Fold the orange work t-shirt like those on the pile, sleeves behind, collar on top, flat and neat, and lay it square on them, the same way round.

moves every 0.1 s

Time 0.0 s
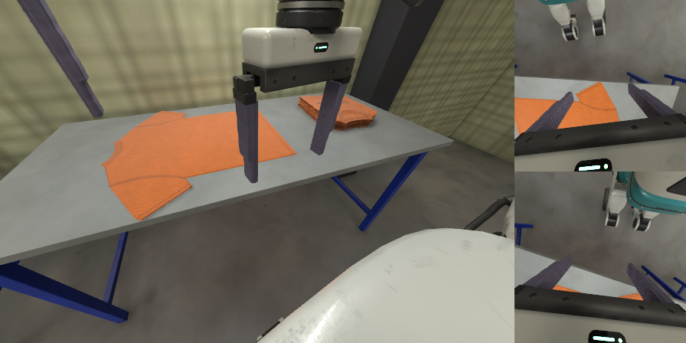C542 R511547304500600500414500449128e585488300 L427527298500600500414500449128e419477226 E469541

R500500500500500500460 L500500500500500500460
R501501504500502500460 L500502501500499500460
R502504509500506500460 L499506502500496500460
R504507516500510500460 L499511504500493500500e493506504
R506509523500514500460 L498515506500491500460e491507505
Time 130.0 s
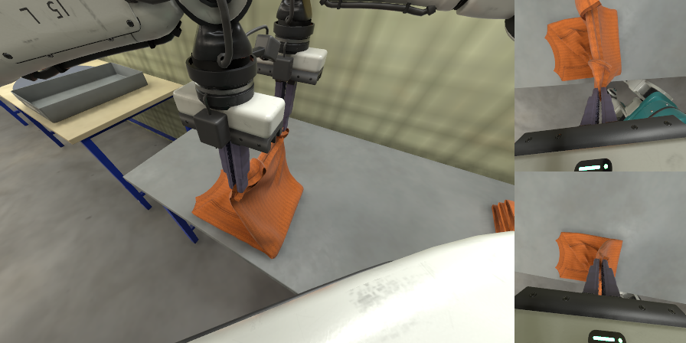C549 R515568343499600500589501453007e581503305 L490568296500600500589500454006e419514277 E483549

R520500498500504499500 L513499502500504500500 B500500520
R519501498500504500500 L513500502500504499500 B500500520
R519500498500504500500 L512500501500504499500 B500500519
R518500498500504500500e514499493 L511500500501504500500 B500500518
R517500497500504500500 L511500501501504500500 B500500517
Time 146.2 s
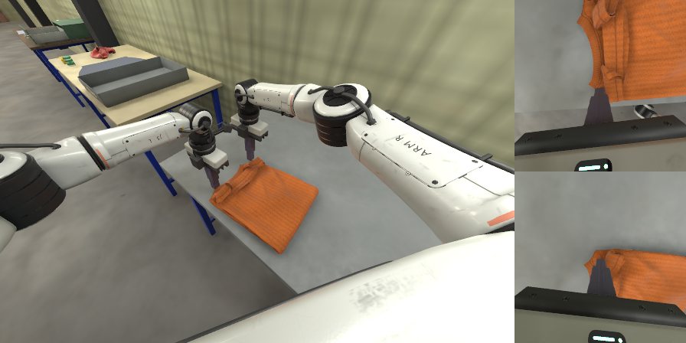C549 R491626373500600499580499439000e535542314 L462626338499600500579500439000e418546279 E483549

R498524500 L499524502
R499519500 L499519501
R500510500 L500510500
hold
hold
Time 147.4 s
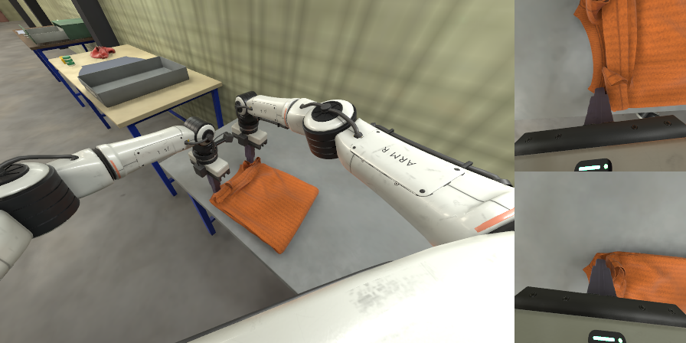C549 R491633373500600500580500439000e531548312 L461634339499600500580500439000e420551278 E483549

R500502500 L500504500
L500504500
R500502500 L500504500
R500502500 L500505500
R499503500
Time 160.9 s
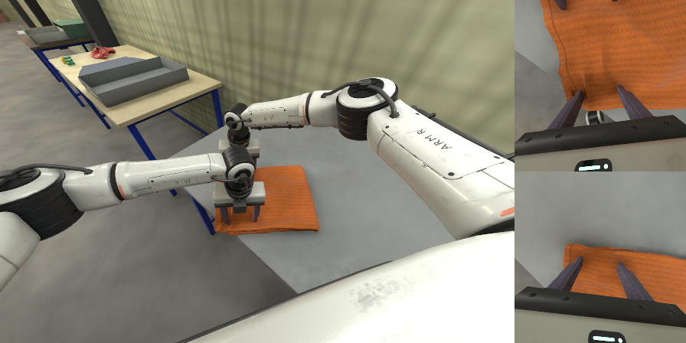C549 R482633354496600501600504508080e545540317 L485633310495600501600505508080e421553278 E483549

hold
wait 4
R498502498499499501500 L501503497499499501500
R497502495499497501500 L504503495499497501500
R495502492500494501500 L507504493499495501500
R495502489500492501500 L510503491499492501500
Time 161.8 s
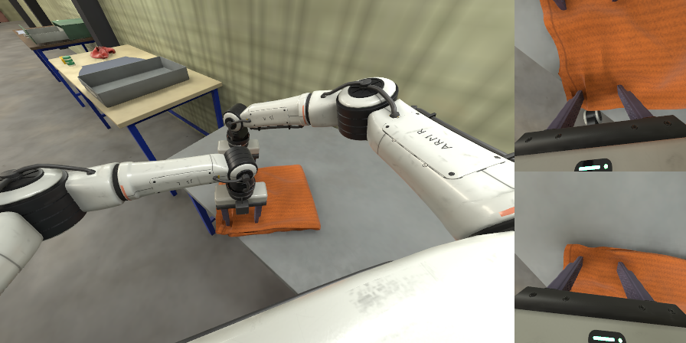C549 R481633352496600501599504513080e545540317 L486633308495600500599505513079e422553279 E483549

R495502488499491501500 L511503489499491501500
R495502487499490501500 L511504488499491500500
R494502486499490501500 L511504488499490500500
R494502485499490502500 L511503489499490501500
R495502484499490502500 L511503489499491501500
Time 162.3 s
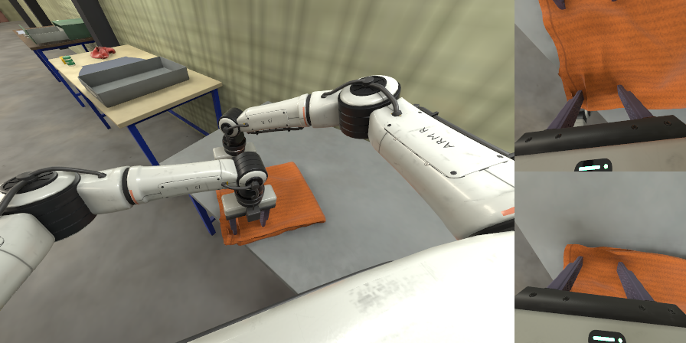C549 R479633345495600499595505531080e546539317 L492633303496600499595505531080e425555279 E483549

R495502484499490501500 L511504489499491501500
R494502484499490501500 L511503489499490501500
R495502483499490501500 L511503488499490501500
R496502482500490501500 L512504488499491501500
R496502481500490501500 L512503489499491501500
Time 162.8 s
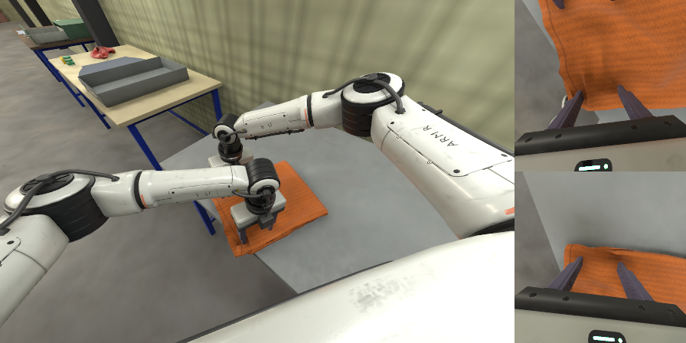C549 R477633337495600498588505548080e547538317 L498633298496600498588505548080e429557279 E483549

R497501481499490501500 L512503488499490501500
R497502481499490501500 L511503488499490501500
R497502480499490501500 L510503489499491501500
R496502480499490501500 L509503489499491501500
R495502480499491500500 L507503489499491500500
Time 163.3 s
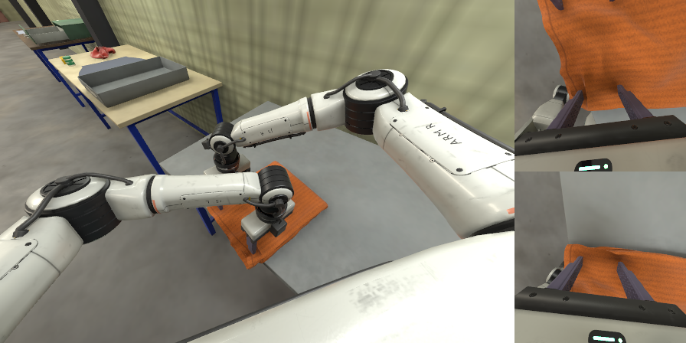C549 R475633327495600498577505564080e547537317 L504633292496600498577505564080e433558279 E483549

R494502480499492500500 L504503489499492500500
R493502481499493501500 L502503488499493501500
R492502481499494501500 L500502486499494501500
R493502482499494501500 L498502487498495501500
R494501486499495501500 L497503490498496501500
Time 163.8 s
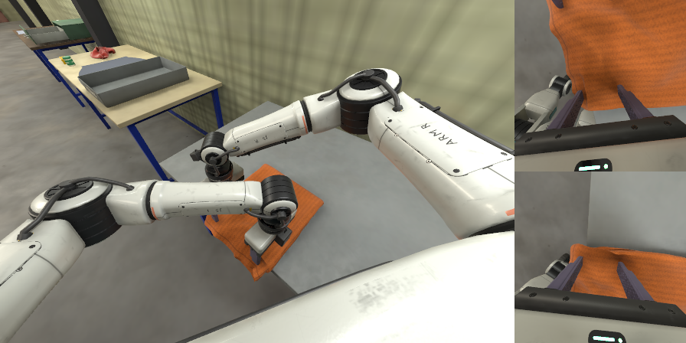C549 R472633318496600497569505572080e544537316 L505633287497600497569504572080e433560279 E483549

R495501491 L498503494
R497502495 L498503496499499501500
hold
hold
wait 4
R499502498 L497503497
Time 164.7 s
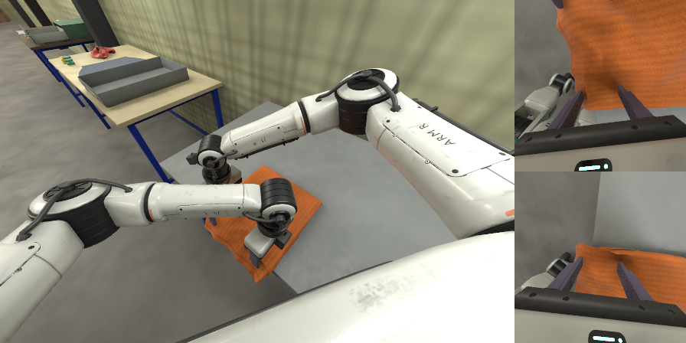C549 R471633315496600497566505575080e543537316 L504633285497600497566504575080e432560279 E483549

R497502497 L496503495
R496502496 L495503494
R497502496 L494503493
R498502497
hold
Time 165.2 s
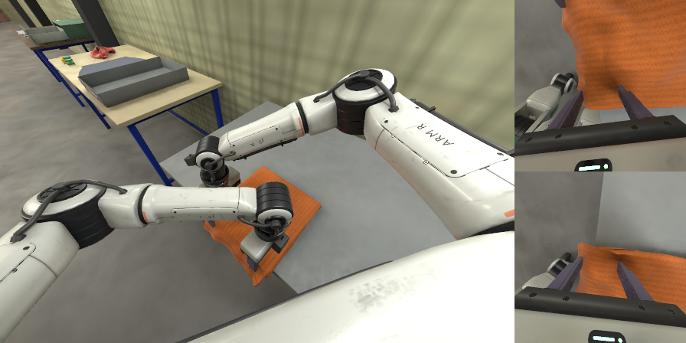C549 R470633314496600497567505574080e542537316 L503633283497600497566504575080e430560278 E483549

hold
hold
R499496499 L498497499
R499488499 L498489499
R499478500 L499479499
R500472500 L501472500
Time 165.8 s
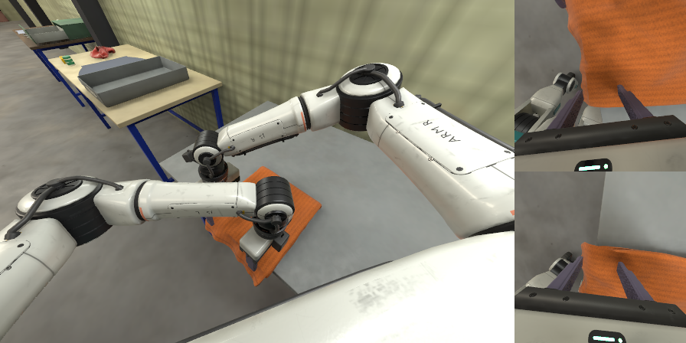C549 R469629313495600496566506574080e543534316 L502630283496600496566505575080e430558279 E483549

R500476500 L501476500
R500483500 L500483500
R500491500 L500491500
hold
hold
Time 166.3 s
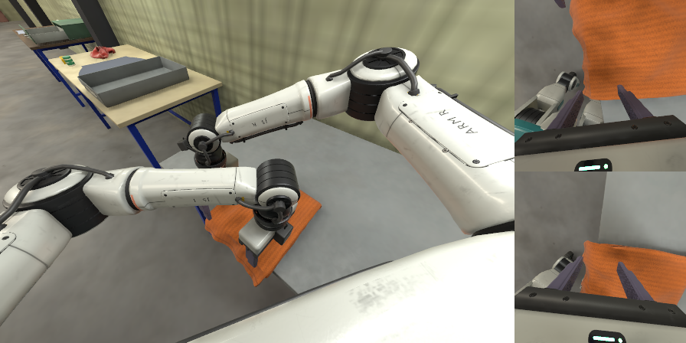C549 R469620314495600496566506574080e545530316 L502620283496600496566506575080e430554280 E483549

hold
hold
B493500500
B479500500
B463500500
B453500500
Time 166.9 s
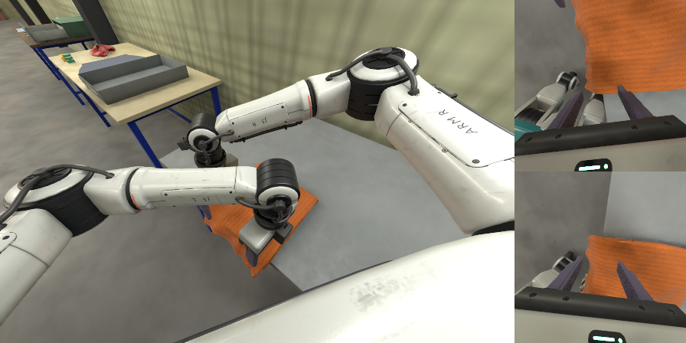C549 R470620313495600496566507574080e545530316 L503620283496600496566506575080e431554279 E483549

B451500500
B457500500
B470500500
B487500501
B499500506
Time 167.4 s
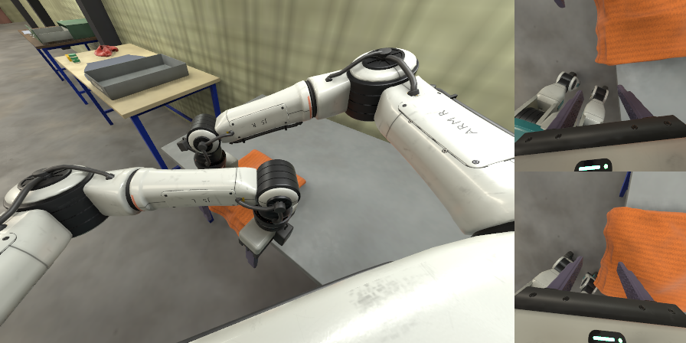C549 R469619314495600496566506574080e544530317 L502620283496600497566506575080e430554281 E483549

B503500517
B501500529
B500500541
R499500499 L499500499 B499500552
B500500561
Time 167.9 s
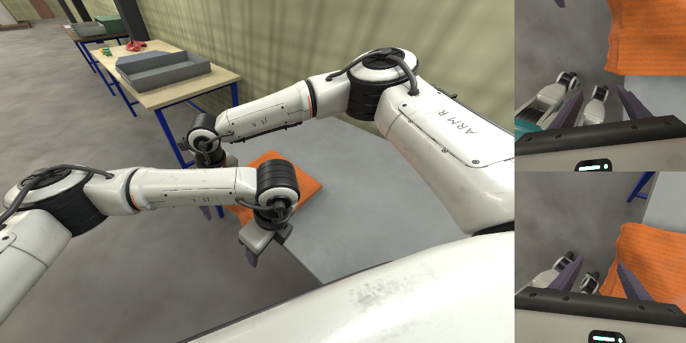C549 R469620314495600496566506574080e544530316 L502620283496600496566506575080e430554280 E483549

R499500500500499500500 L499500500 B500500568
B500500572
B499500574
B499500574
B500500572
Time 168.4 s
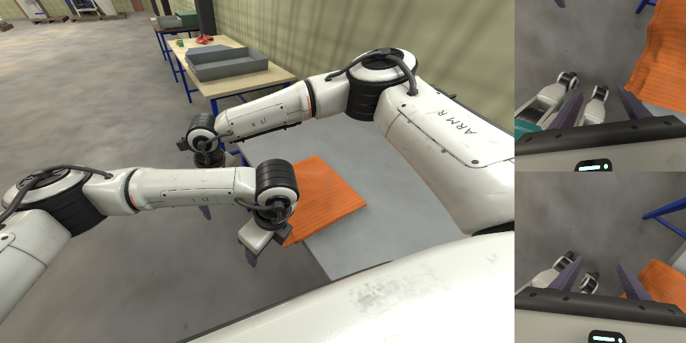C549 R469620314495600496566506575080e541530317 L502620283496600496566506575080e428554278 E483549

B500500567
B500500560
B500500551
B500500541
R501500500 B500500529
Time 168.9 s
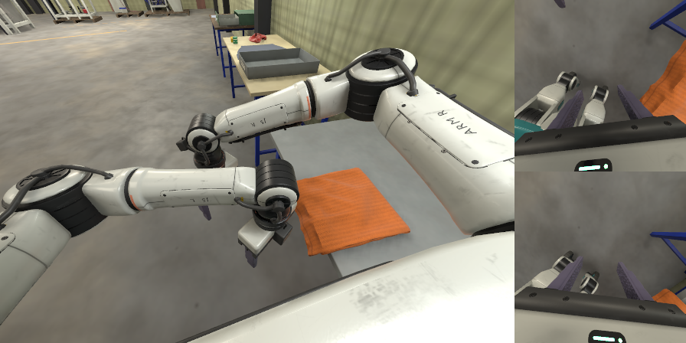C549 R469620314495600496566506575080e544530316 L502620283496600496566506575080e430554280 E483549

B500500517
R501500500500501500500 L501500500
hold
hold
hold
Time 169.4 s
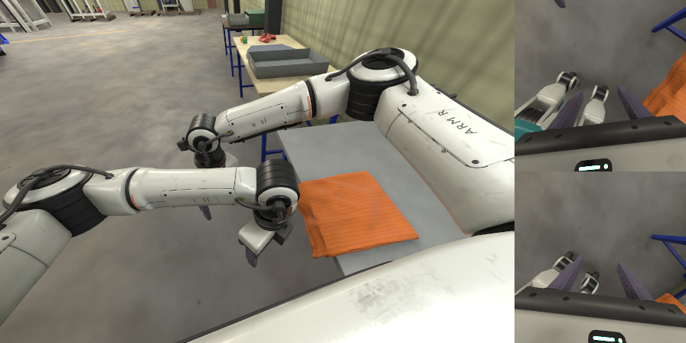C549 R469620314495600496567506574080e544530316 L502620283496600496566506575080e430554280 E483549

R504500502501502498540 L502500500501502498540
R509501505502504495540 L505500501502504495540
R514501507503505492540 L507501501503505492540
R517502509504507489540 L509501501504507489540
R519502510504508488522 L509502502505508489525
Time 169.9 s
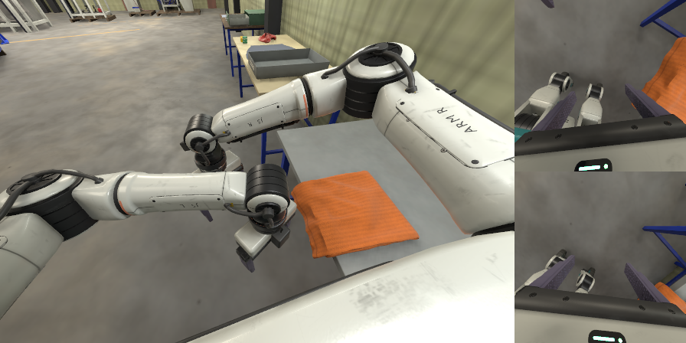C549 R475620317507600500572495569124e542528315 L505621283507600500572495569120e425556279 E483549

R519502509504507488500 L510502502504508489500
R520502509505507489500 L511502502504508489500
R520502509505508489500 L511502502505507488500
R520503509505508488500 L510502501504507488500
R519503508504507488500 L510502502504508489500
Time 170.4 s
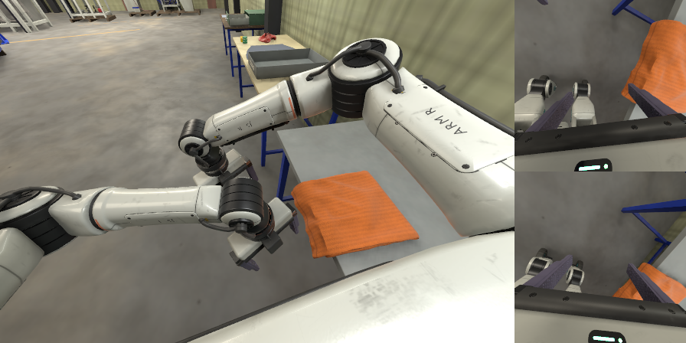C549 R485621321526596506578475557128e536527314 L510622284527596506578475558128e416561275 E483549

R520503508504508489500 L511503502504508489500
R520503509505508489500 L511503502505508489500
R520503509505507488500 L511503501505507489500
R519503508505506488500 L511503502505506488500
R520504507505505488500 L511503502505506488500
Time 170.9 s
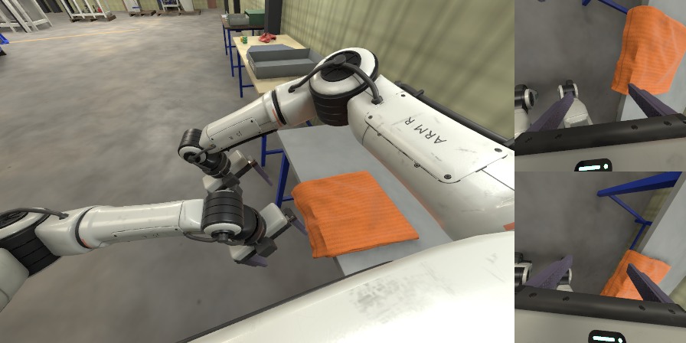C549 R497623326550586508577451542128e530530312 L517623285550586509577452542128e409568269 E483549

R520504507506504488500 L511503502506505488500
R520504508507504488500 L512504502507504488500
R520504508507504488500 L512504502506503488500
R520504507507503488500 L512504502506503487500
R520505507506504488500 L512504503507504487500e493512486
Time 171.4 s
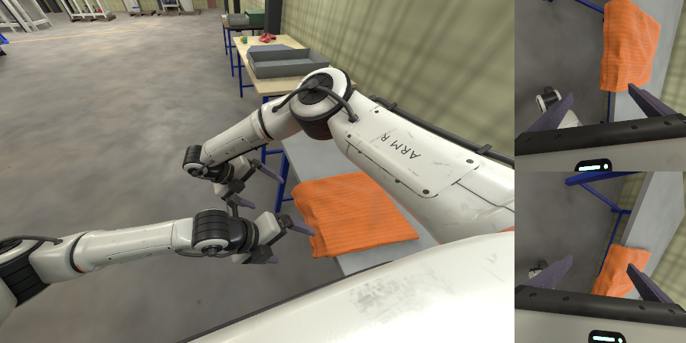C549 R508625330569571513566430529128e523536310 L524625286569571513566431529128e404576260 E483549

R520505506506504488500 L512505503507504488500e495510489
R521505507507503487500 L512505502506503488500e497510490
R520505507507503487500 L513505502506504488500e499510492
R520505506506504488500e496525495 L513505502506504488500e501506496
R521506506506504488500e499527495 L514506502506504487500e504499503
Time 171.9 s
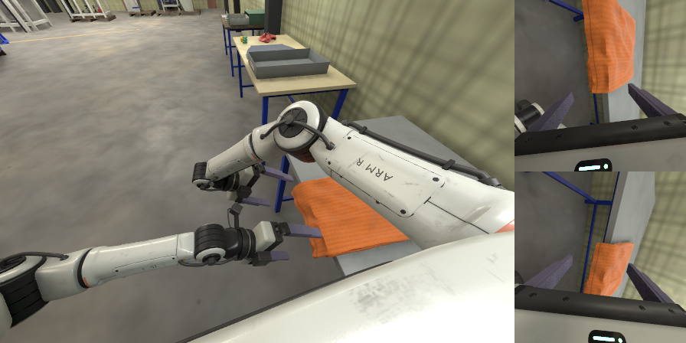C549 R520628334585551515549414515128e519547307 L531628288585551515549414515128e403581256 E483549

R521506505507503488500e499527493 L514505501506504488500e507489514
R516504504506502490500e499523494 L512503502506503490500e511477524
R511503503504502493500e500517495 L507503503504501493500e513471527
R506502502 L501502504502500497500e509480517
Le503493506
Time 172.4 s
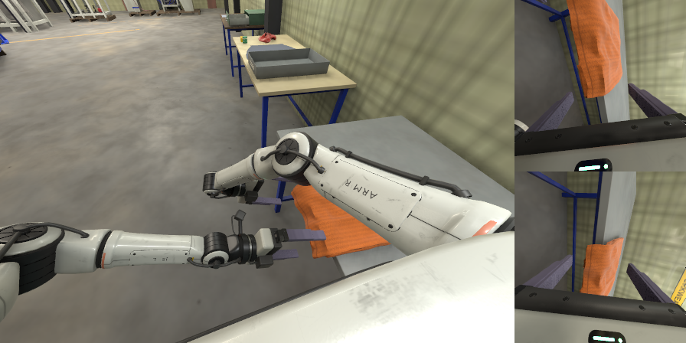C549 R527630336592536514535407505128e518558304 L536630288592536515535407506128e408571266 E483549

L500500500
hold
L501500500
R503501500 L503502500
R506503501 L505503500
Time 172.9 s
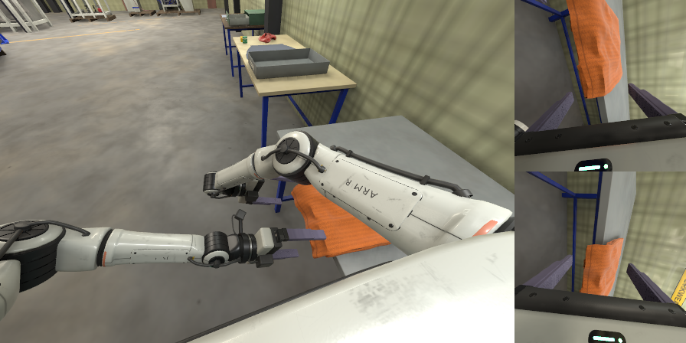C549 R527630336592536514535407505128e519557304 L536630289592536514535407506128e409571267 E483549

R509506502 L509505501
R511507502 L512507502
R512507502 L512507502
R513507502 L512507502
R513506502 L512506502
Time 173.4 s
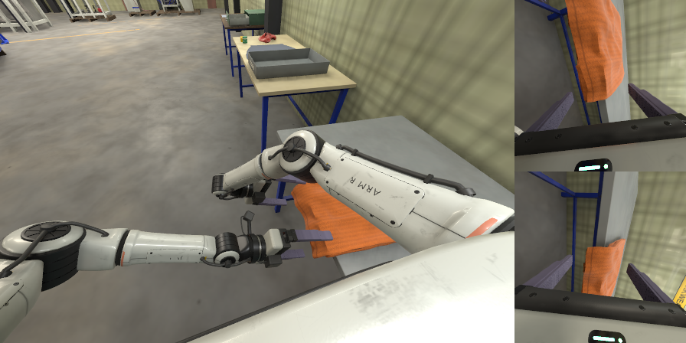C549 R534634337592536514535407505128e522558306 L542634289592536514535407506128e415574268 E483549

R513506502 L513506503
R512505502 L513506503
R513506502 L513506502
R513505502 L513505503
R513505502 L513505503
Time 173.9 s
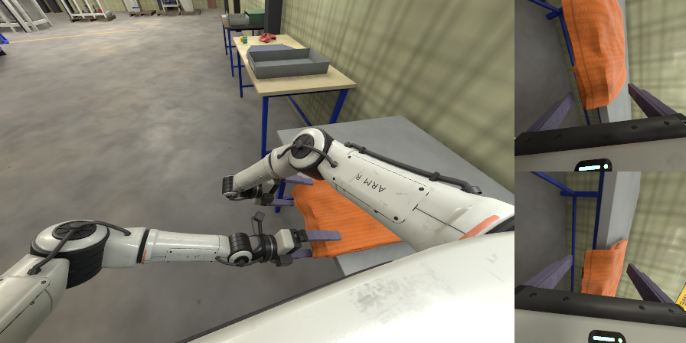C549 R541637338592536514536407505128e527559308 L550637290592536514535407506128e423576269 E483549

R514504503 L514504503
R514503503 L514504502
R516502503 L515503503
R516501502e515497505 L516501503
R514500502e516500505 L514500502e513502500
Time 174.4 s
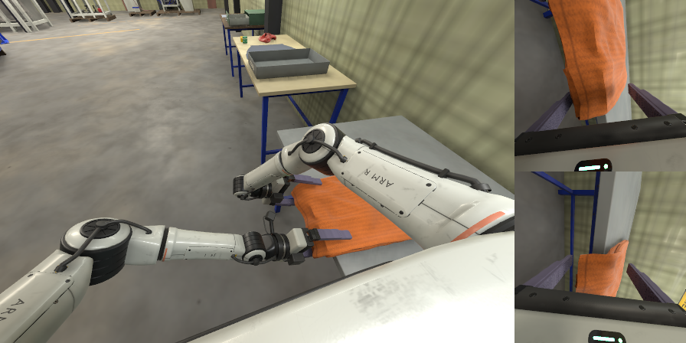C549 R549639339592536514536407505128e533558311 L558639292592536514535407506128e431577271 E483549

R511500501e513501504 L510500502e509503499
R505494501 L505495502e500506497
R500488501 L501488500e491510493
R496486500 L496486499e486514488
R495486499 L494486499e486514487
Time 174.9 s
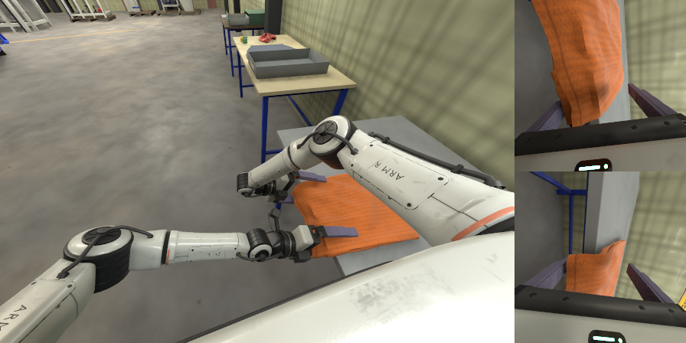C549 R551635340592536514536407505128e537555313 L560635292592536514536407506128e430582267 E483549

R495486499 L494486500e488512488
R495487499 L495487500e490509491
R496486499 L496486499
R498486499 L498486499
R499485500 L500485500
